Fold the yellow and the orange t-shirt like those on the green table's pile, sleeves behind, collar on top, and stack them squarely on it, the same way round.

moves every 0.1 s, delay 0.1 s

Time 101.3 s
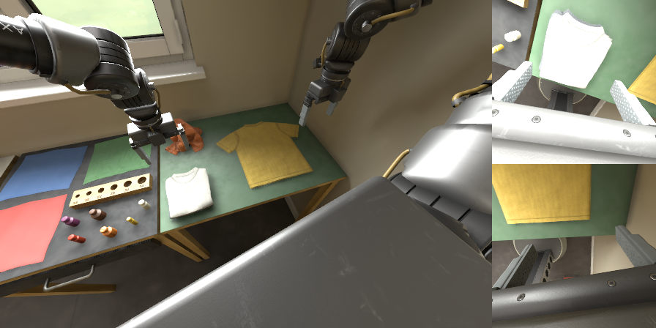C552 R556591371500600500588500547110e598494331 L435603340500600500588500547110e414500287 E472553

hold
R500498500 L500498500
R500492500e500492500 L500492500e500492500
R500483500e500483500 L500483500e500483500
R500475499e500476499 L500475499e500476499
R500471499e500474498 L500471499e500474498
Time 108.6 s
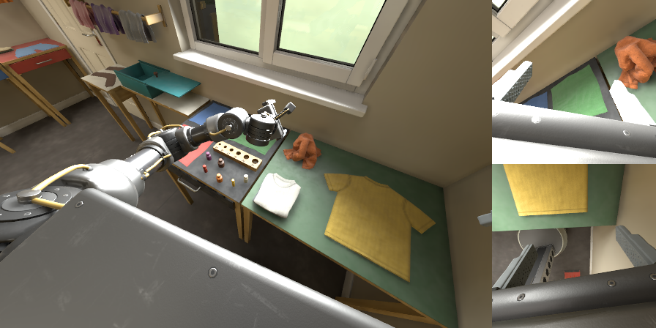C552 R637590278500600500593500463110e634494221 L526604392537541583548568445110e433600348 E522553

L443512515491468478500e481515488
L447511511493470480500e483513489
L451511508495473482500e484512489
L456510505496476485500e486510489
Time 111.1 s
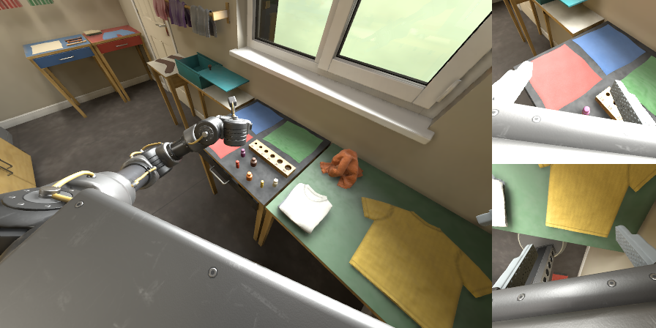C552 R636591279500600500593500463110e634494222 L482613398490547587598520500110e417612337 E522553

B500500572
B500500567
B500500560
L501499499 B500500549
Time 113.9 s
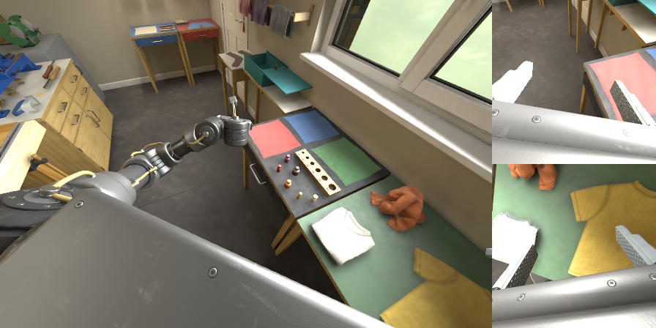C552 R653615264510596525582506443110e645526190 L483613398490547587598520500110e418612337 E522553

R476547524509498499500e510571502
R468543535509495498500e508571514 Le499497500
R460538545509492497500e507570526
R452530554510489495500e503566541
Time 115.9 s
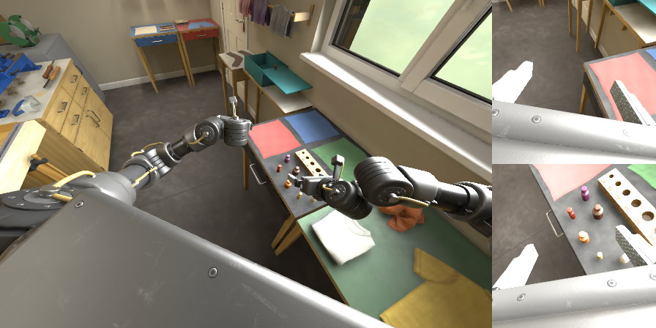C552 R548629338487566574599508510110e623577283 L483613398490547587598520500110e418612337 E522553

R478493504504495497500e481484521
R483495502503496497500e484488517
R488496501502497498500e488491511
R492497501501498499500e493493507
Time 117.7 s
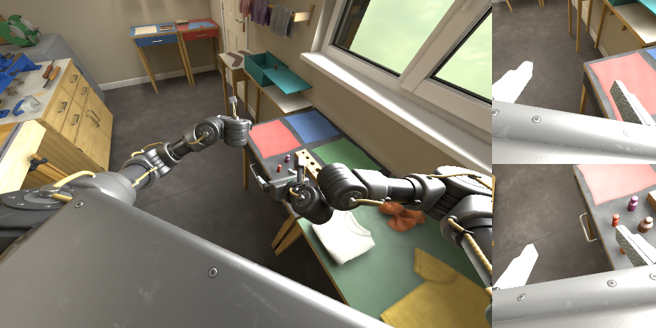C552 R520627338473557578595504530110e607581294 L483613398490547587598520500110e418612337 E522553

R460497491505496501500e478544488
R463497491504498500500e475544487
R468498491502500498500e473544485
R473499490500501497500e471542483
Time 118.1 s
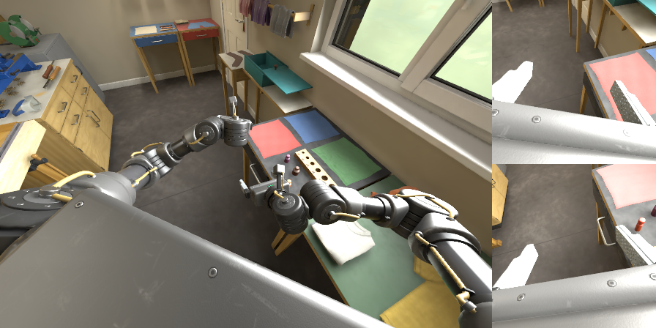C552 R504627335469552579594502535110e598598290 L483613398490547587598520500110e418612337 E522553

R479502490498502496500e471537483
R483506489495502495500e471535482
R487510487493501495500e471533479
R490513485490501495500e471530478
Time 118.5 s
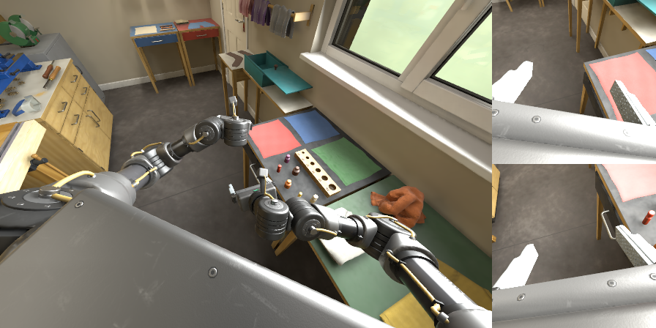C552 R496629330475558577595498532110e586616282 L483613398490547587598520500110e418612337 E522553

R492515483489500495500e472527478
R493517482488499495500e473524478
R494517481488498496500e476520479
R494516481488497497500e478517481
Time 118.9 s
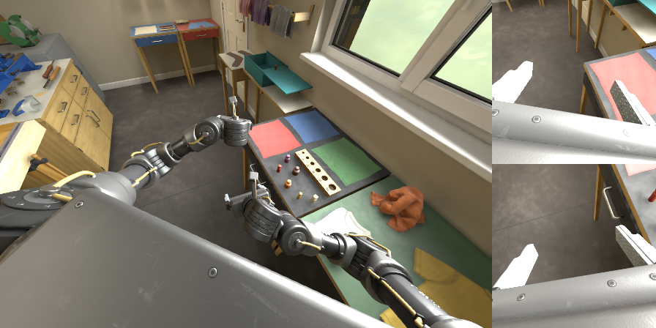C552 R493635324478571567594497533110e575628272 L483613398490547587598520500110e418612337 E522553

R495515482489497498500e481514483
R495512485491497499500e485511486
R496509488493497499500e489507489
R497505492e493504493
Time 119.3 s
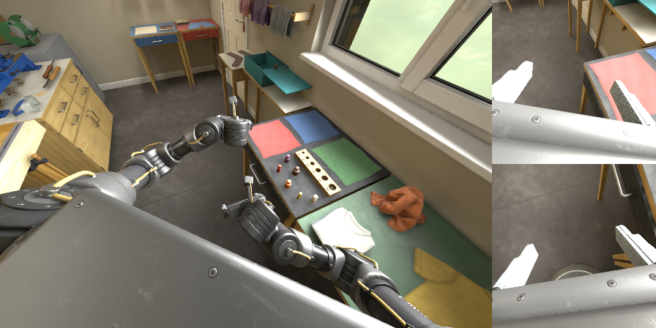C552 R491641317477580555593500537110e567634265 L483613398490547587598520500110e418612337 E522553

R499502496498499500500e497502497
R500501499e499501500
hold
hold
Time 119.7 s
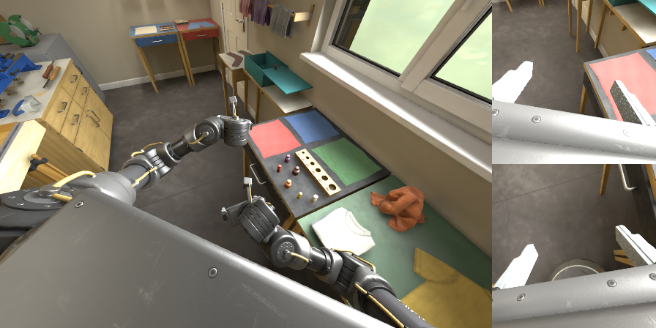C552 R491642315477582553592501539110e565635263 L483613398490547587598520500110e418612337 E522553

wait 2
B500500495
B500500486
B500500475
L502500500 B500500465
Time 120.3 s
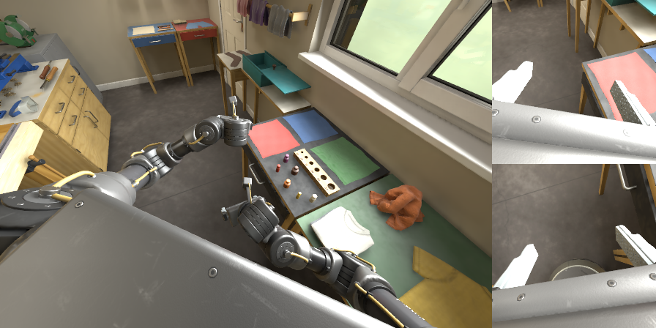C552 R491642315477582553592501539110e566635263 L483613398490547587598520500110e419612337 E522553

B500500456
B500500448
R501499499 L501499499 B500500441
L502499499 B500500435
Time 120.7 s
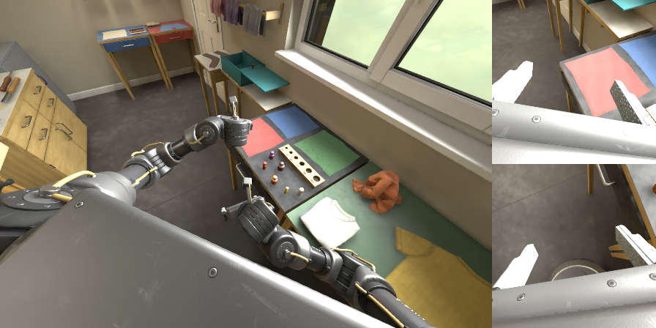C552 R491642315477582553592501539110e565635263 L483613398490547587598520500110e418612337 E522553

R501500500 B500500428
B500500424
R501500500500501500500 L501500500 B500500421
B500500418
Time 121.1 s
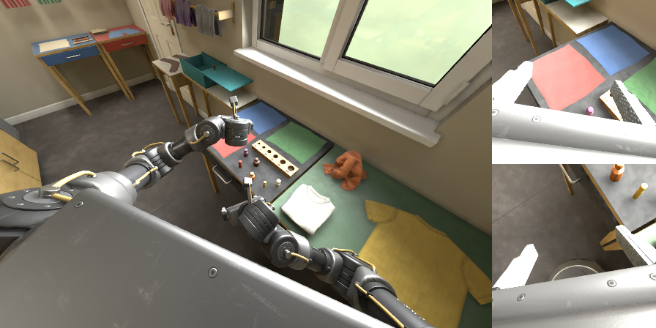C552 R491642315477582553592501539110e565635263 L484613398490547587598520500110e419612337 E522553

B500500417
B500500417
B500500419
B500500421
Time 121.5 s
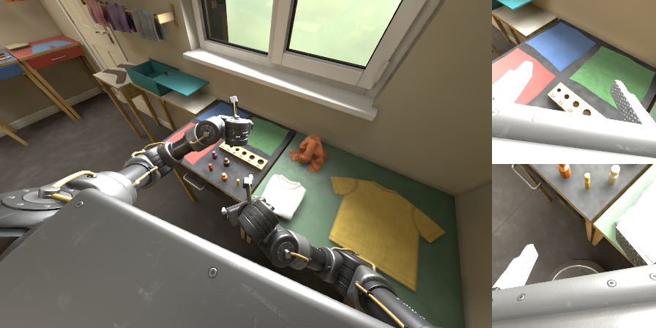C552 R491642315477582553593501538110e566635264 L484613398490548587598520500110e419612337 E522553

B500500425
B500500430
B500500437
B500500444
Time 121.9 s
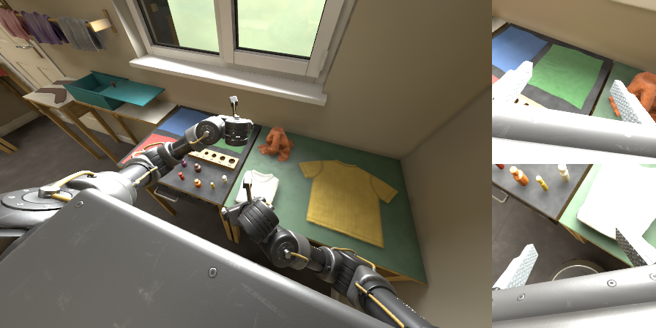C552 R491642315477582553593501538110e566635264 L484613398490547587598520500110e419612337 E522553

B500500451
B500500459
L499500500 B500500468
L498500500 B500500479
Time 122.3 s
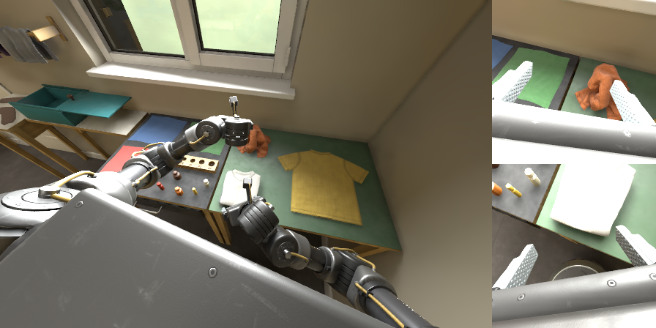C552 R491642315477582553593501538110e566635264 L484613398490547587598520500110e419612337 E522553

R499500500 B500500488
R498500500500499500500 B501500493
L498500500 B505500488
L499500500 B511500476
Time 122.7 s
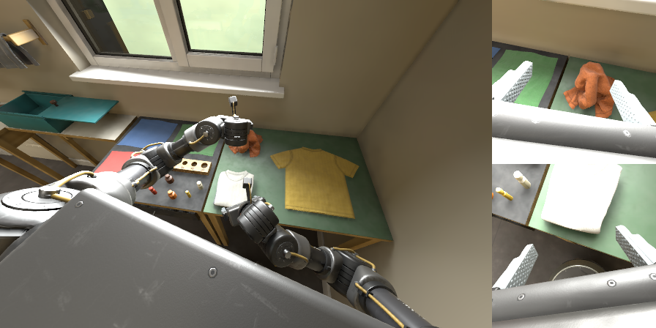C552 R491642316477582553592501538110e565635264 L483613398490547587598520500110e418612337 E522553

R502500501 L502500501 B517499461
L505501502 B523499448
B527498438
R502500500500501500500 B530498432
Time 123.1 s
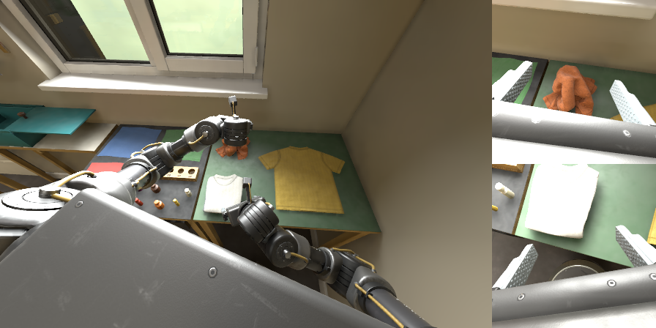C552 R491641316477582553592501539110e566635263 L483613398490547588598520500110e419612337 E522553

R501500499 B532498427
L501499499 B533498426
B532498426
R501500500 B531498430
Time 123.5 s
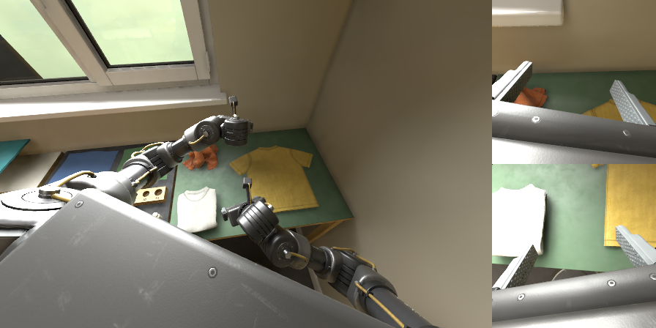C552 R491642315478582553593501538110e566635264 L484613398490547587598520500110e419612337 E522553

B527498437
L499499498 B523499446
B518499459
B513499473
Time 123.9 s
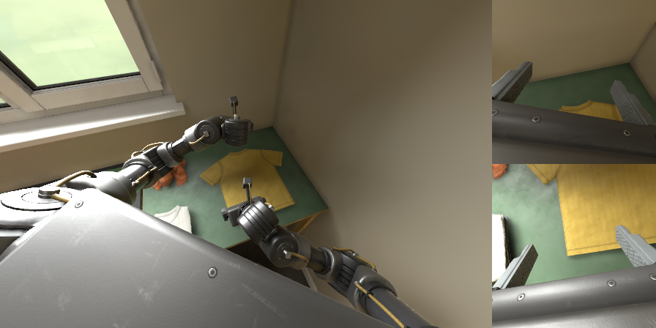C552 R491642315477582553593501538110e565635263 L483613398490548587598520500110e418612337 E522553

L497499499 B506499486
R498500499500499500500
hold
L498499498
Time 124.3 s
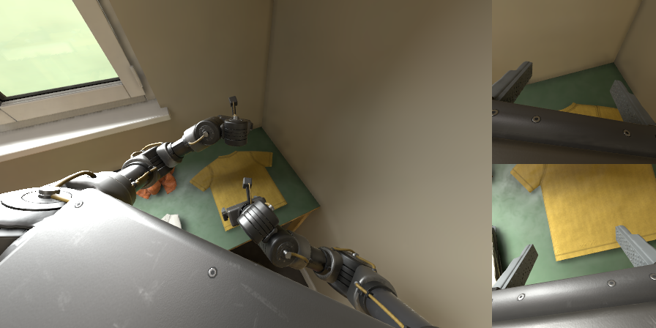C552 R491642315477582553592501538110e565635263 L483613398490548587598520500110e418612337 E522553

L500500500
R501500501
hold
hold
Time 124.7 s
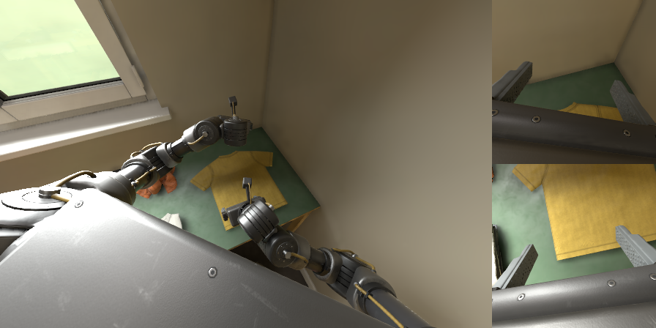C552 R491642315477582553592501539110e565635263 L483613398490548587598520500110e418612337 E522553

hold
hold
hold
R507504503499501500460 L505508501498498499460
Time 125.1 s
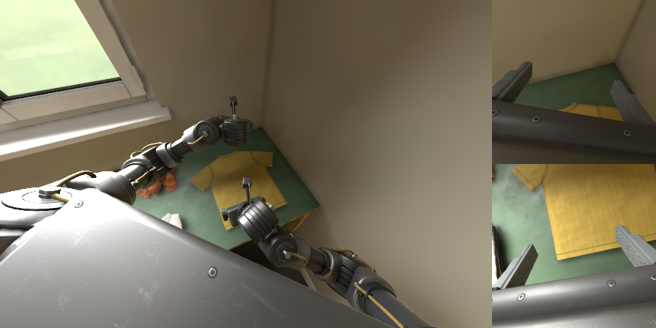C552 R491642315477582553592501539110e565635263 L483613398490547587598520500110e418612337 E522553

R513508506498502499460 L510516502495496497460
R517512508497502499460 L514522503493495496460
R519513509497502499460 L516524503492495496460
R521514511496503499462 L517527503491494496469
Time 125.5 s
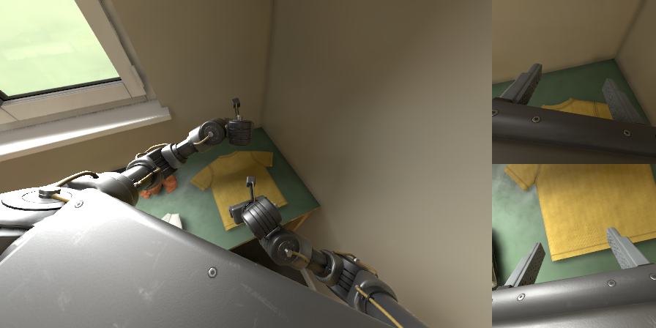C552 R494644317478583551593501537080e566637260 L486618399488552584598517503079e423613337 E522553

R523515512496503498500 L518530503491493495500
R525517512496503498500 L520533504490493495500
R528519513496504498500 L521535504489492494500
R531520515495504498500 L524538504488492494500
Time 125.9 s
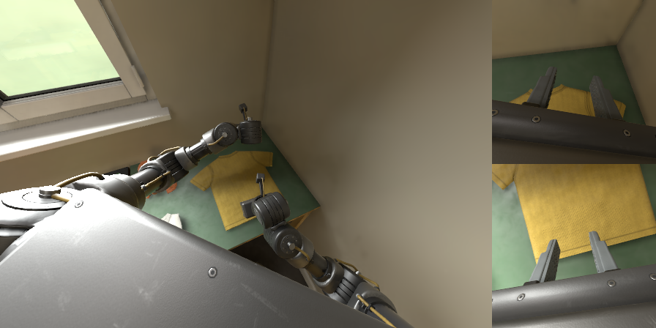C552 R503650322482586547594502534042e564640253 L493630401484563576599512510048e432616336 E522553

R532521516495504498500 L526540504487491494500
R531521516494504498500 L526540505487491493500
R531521515495505498500 L526540504487491493500
R530520515495504498500 L525538504488491493500
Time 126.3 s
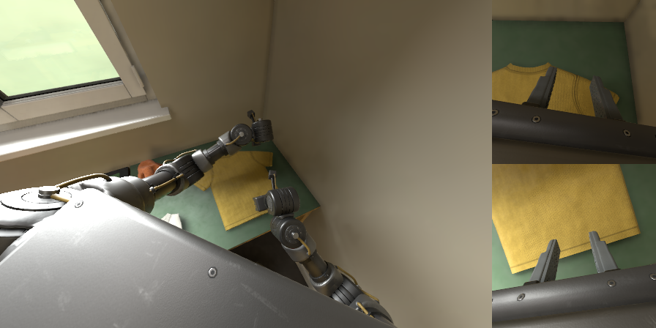C552 R515658328486590541596502529042e560642248 L503645403482577562598506521048e446618334 E522553

R530520514495504498500 L524537503488492494500
R527518513495504498500 L522533503489492494500
R525516512496504498500 L521530503490493494500
R522514511497503498500 L519527503492494495500
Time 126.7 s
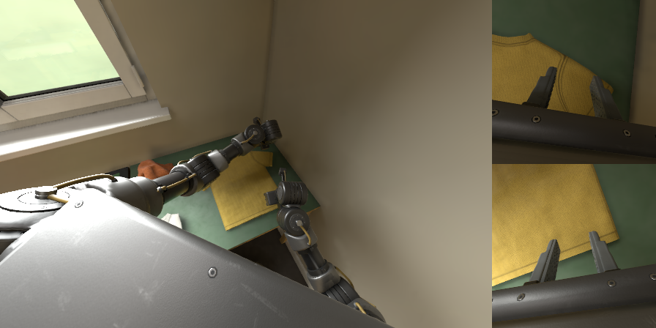C552 R526666333490593535597501523042e557642247 L512660404482587546595502532048e460616332 E522553

R520512510497502498500 L517525503492495496500
R518511509497502499500 L515522503493495496500
R516510508497502499500 L513519502494495496500
R510507505 L508512501496497498500
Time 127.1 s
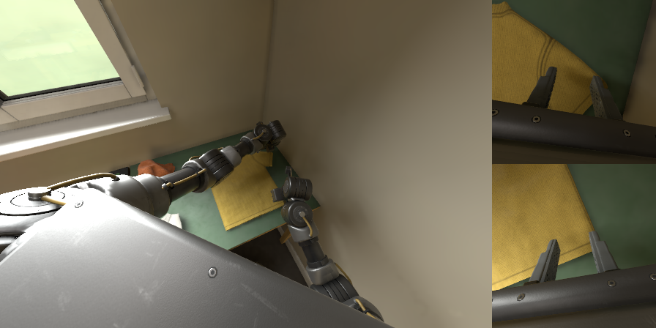C552 R535671337493595531598500520042e555642249 L519670405485593535592501539048e472610333 E522553

hold
hold
hold
hold
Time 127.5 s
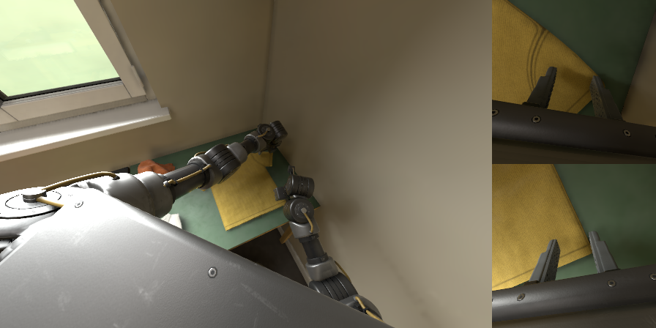C552 R537673339494595530598500519042e555641250 L521673406485594531591501542048e476606334 E522553

hold
hold
hold
R500502500 L500502499
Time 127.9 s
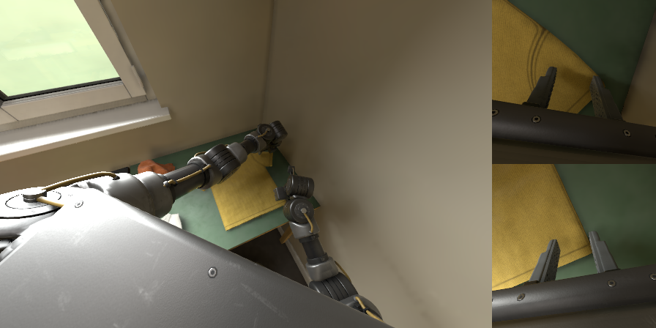C552 R537673339494595530598500519042e555641250 L521673406485594531591500541048e476606334 E522553

R500505500 L501505500
R500508500 L502508500
R500509500 L502509500
R500510500 L502510500
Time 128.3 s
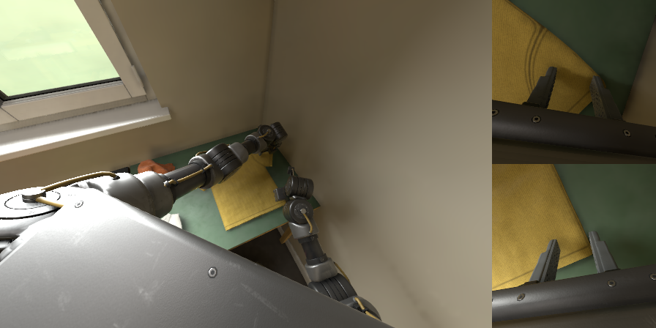C552 R537675339494595530598500519042e554641250 L521675406485594531591501541048e477605334 E522553

R500510499 L502510500
R500509499 L502508500
R500508500 L501507499
hold
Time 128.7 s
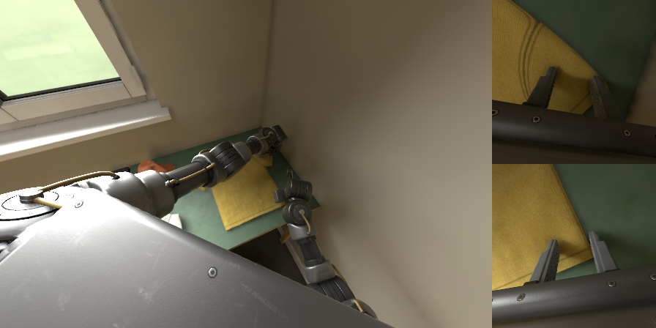C552 R537679339494595530598500519042e552642248 L522679406485594531591501541048e480603334 E522553

hold
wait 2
L500501500
R499501499500501500490 L499501500500500500490
R497501499 L496501498
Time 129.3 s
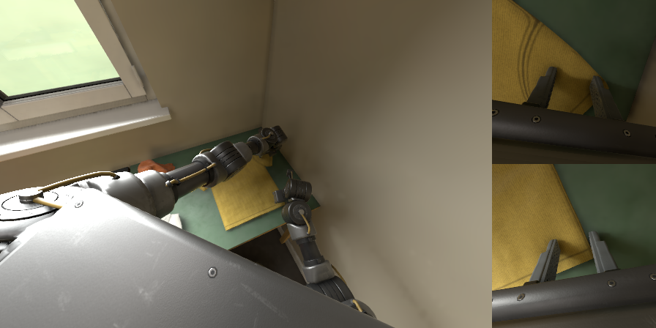C552 R537680339494595530598500519042e552642248 L522679406485594531591500541048e481603334 E522553

R496501499 L495501498
hold
L499501500500500500497
hold
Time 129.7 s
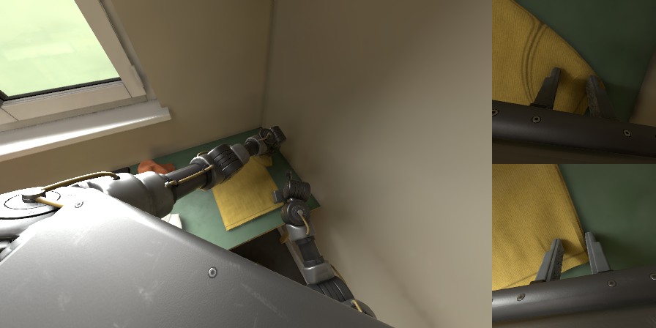C552 R536680339494595530598500518032e552642248 L521679405486594531591500541038e479605334 E522553

hold
hold
hold
R498501500500500500490 L497501499500500500490
R496501500 L495501498
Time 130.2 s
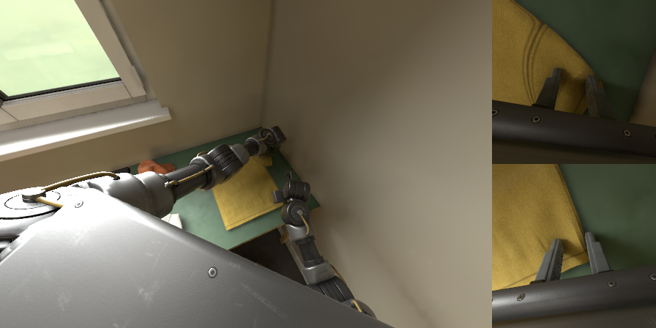C552 R536680339494595530598500518032e552642248 L521679405486594531591500541035e478605334 E522553

L495501498
R498501500
hold
hold
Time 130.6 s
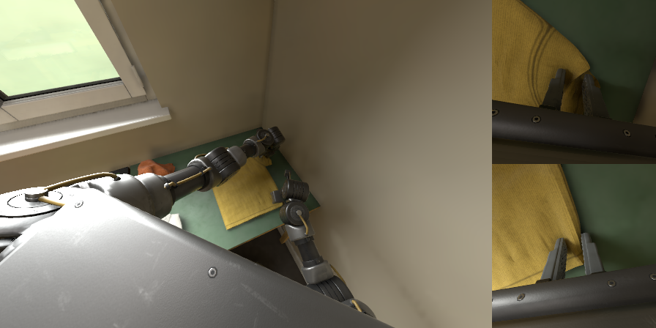C552 R535680339494595530598500518022e552642248 L520679404486594531591500541025e476608333 E522553

hold
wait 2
R498501499500500499490 L498501499500500500490
R496501499 L495501498500500500490
L495501498500500500490
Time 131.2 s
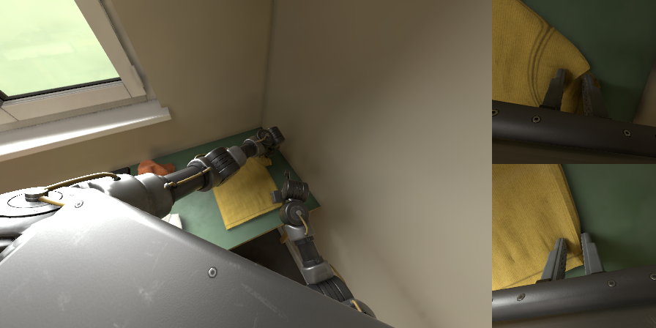C552 R534680338494595530598500518018e552642248 L519679404486594531591500541025e475608333 E522553

L497501499500500500497
hold
hold
hold
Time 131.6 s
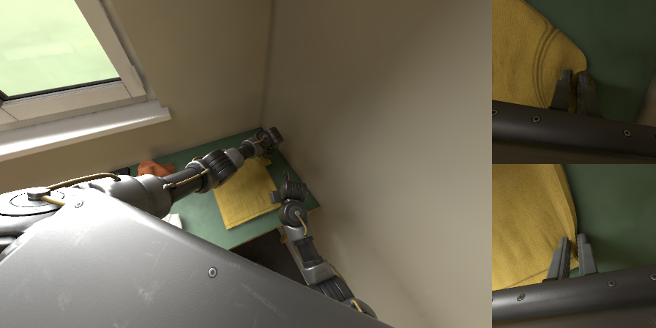C552 R534680338495595531598500518012e552642248 L518679404486594532591500541012e473610332 E522553

hold
R498501500500500500494 L498501500500500500494
R497501499500500500494 L497501499500500500494
R497501499500500500495
hold
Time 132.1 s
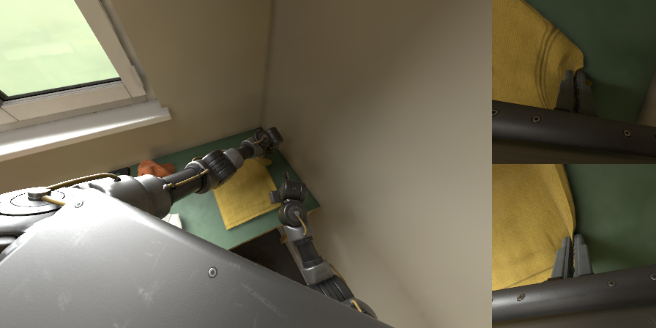C552 R533679338495595531598500518004e552642248 L518679404486594532591500541004e473611332 E522553

hold
hold
L500499500
R499500500500500499500 L499496500500500499500
R499498500 L499493500500500498500e492503501
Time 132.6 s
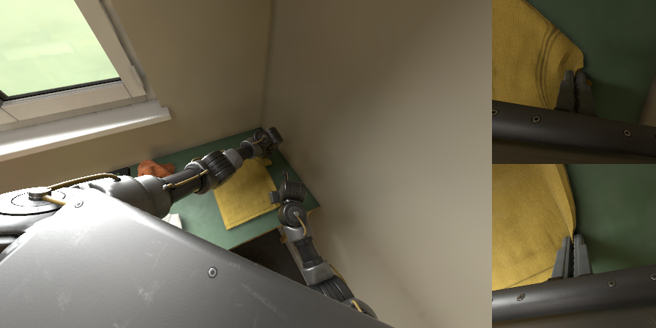C552 R533679338495595531598499518004e552642248 L517679403486594532591500541004e472611332 E522553

R500497500501500498500 L499492499501500498500
R499496500501500498500 L499490499501500498500
R499496499501500498500 L497489498501500498500
R499495499501500497500 L496487499501500497500
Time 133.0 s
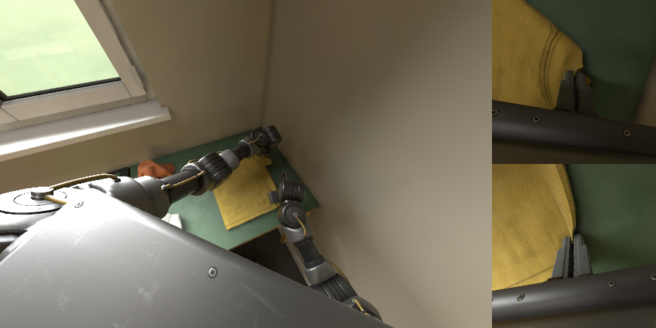C552 R533678338497595532598497518004e555642249 L517676403488594533591497541004e469613332 E522553

R498495499501500497500 L494487497501500497500
R497494499502500497500 L492485497502500496500
R496493498502500496500 L489484495502500496500
R495492498502500496500 L486483493502500496500
